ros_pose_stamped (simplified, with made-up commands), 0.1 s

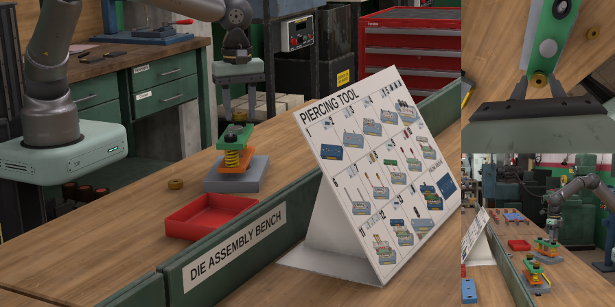R 585 64 135, 0 0 -100, -72 -69 0, 44. Base. Camera 1499 -1366 552, -53 80 -29, 84 54 -5
pose: {position: {x: 0.5852, y: 0.0637, z: 0.1351}, orientation: {x: -0.920, y: 0.391, z: 0.000, w: 0.000}}
gripper: {position: 0.0440}
base: {forward: 0.0000, left: 0.0000, turn_left: 0.000}

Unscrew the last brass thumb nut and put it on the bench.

pose: {position: {x: 0.5852, y: 0.0637, z: 0.1351}, orientation: {x: -0.804, y: 0.595, z: 0.000, w: 0.000}}
